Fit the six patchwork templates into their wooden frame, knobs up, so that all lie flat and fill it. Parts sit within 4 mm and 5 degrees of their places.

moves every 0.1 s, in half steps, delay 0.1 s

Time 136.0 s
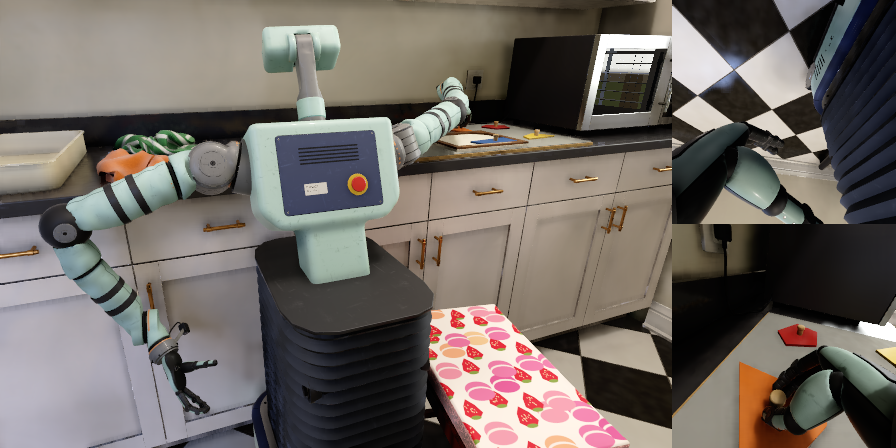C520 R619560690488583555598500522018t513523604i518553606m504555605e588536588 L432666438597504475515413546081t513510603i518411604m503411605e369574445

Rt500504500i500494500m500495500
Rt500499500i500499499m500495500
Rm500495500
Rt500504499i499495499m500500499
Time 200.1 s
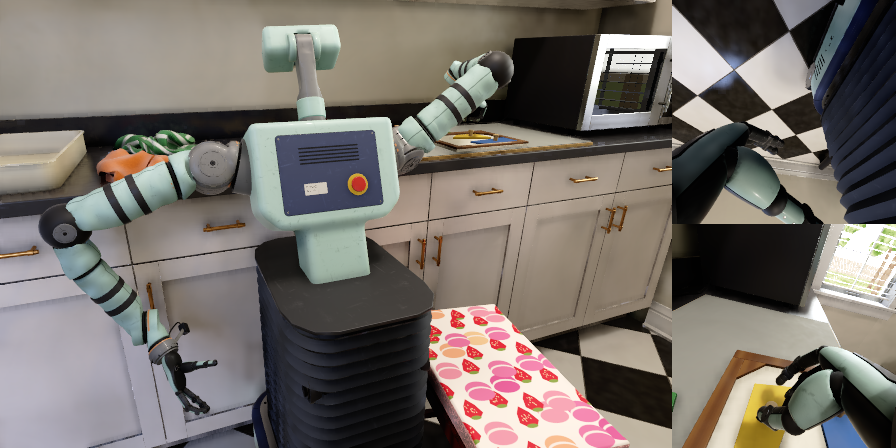C520 R617548635490588546599504513015t517520605i518563605m505532590e600504537 L432666438597504475515413546081t513510603i518411604m503411605e369574445

R503496503476438487500e513520502
R501494502480444486500
R501496502485454486500
R502496499490468491500
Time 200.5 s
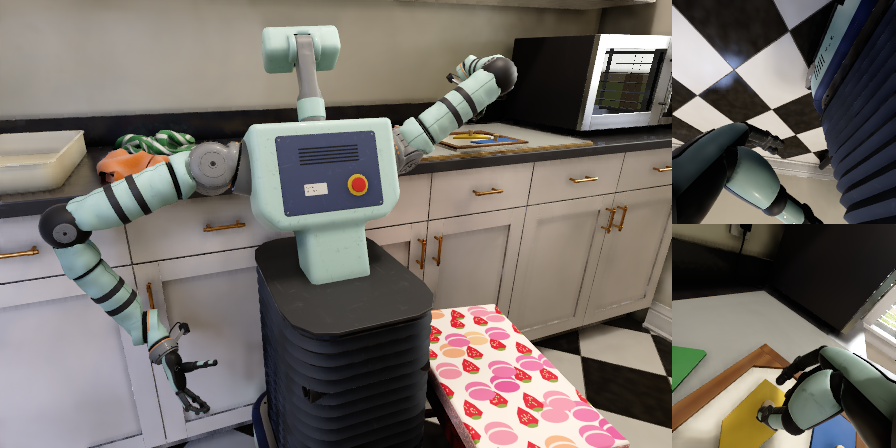C520 R617548635483596524584501554015t517520605i518563605m505532590e602508537 L432666438597504475515413546081t513510603i518411604m503411605e369575445

R501496497494480494500
hold
R499498498
hold
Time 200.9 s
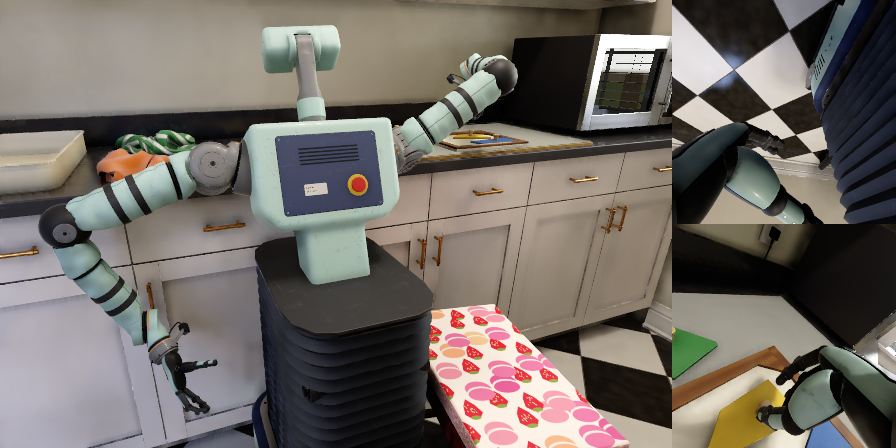C520 R617548635485597518576500564015t517520605i518563605m505532590e603509537 L432666438597504475515413546081t513510603i518411604m503411605e369574445

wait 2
Rt499497501i500504501m500503502
Rt498488501i500512501m499515510
Rt497478500i500517500m498530515
Rt496474498i500520498m498545513
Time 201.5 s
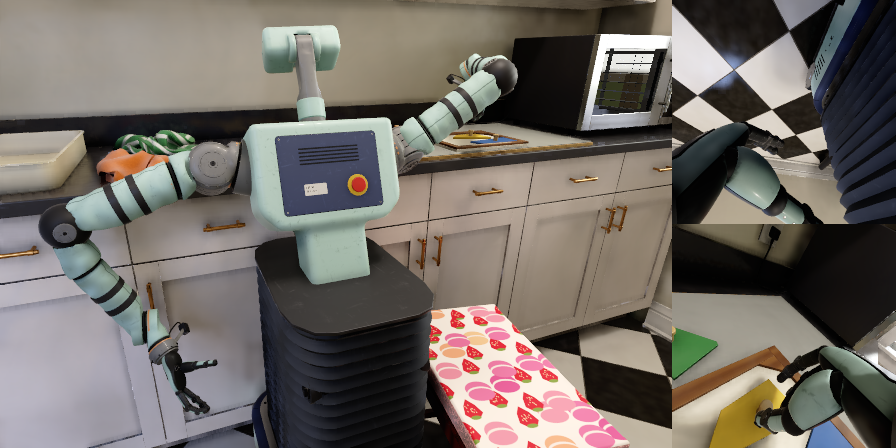C520 R617548635485597518577500564030t516513606i518571607m503541597e603509537 L432666438597504475515413546081t513510603i518411604m503411605e369575445

Rt497480497i500514498m500536506
Ri500508498m501526500
Rt500496499m501514498
hold
